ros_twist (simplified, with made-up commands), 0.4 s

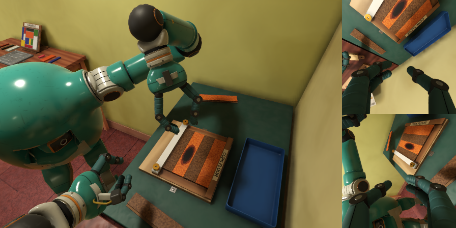R 401 174 155, -53 67 -52, 62 -12 -78, 29, tips 0 -24 145, 12 22 146, -12 22 146. L 422 347 253, 51 7 -86, 23 95 22, 32, tips 0 26 146, 12 -23 147, -12 -23 147. Base. Camera 700 172 585, -66 34 -68, 49 87 -5

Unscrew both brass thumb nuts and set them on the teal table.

right_twist: {linear: {x: -0.076, y: 0.140, z: -0.082}, angular: {x: -0.95, y: -0.04, z: -0.23}}
right_gripper: {position: 0.032}
right_thumb: {thumb_x: 0.000, thumb_y: 0.000, thumb_z: 0.000}
right_index: {index_x: 0.000, index_y: 0.000, index_z: 0.000}
right_middle: {middle_x: 0.000, middle_y: 0.000, middle_z: 0.000}
left_twist: {linear: {x: -0.106, y: 0.168, z: -0.148}, angular: {x: 0.83, y: 0.72, z: -0.97}}
left_gripper: {position: 0.033}
left_thumb: {thumb_x: 0.000, thumb_y: 0.000, thumb_z: 0.000}
left_index: {index_x: 0.000, index_y: 0.000, index_z: 0.000}
left_middle: {middle_x: 0.000, middle_y: 0.000, middle_z: 0.000}
cmd_vel: {linear: {x: 0.000, y: 0.000}, angular: {z: 0.000}}
